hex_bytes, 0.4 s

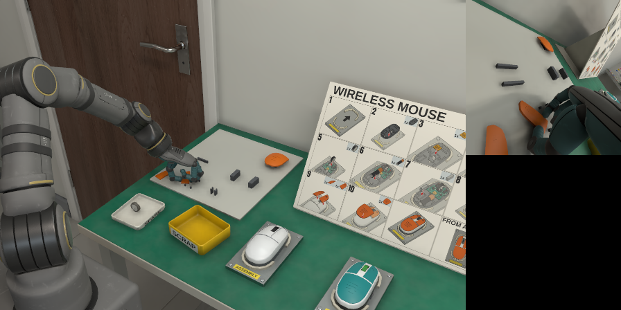R -135 753 1011, 0 100 0, 99 0 -12, 8, tips 14 24 90, 15 53 91, 5 37 58. Base. Camera 756, -1 55 83, 100 2 0

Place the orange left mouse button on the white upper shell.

80380776A800800800EF5800800800800800800800800800800800800
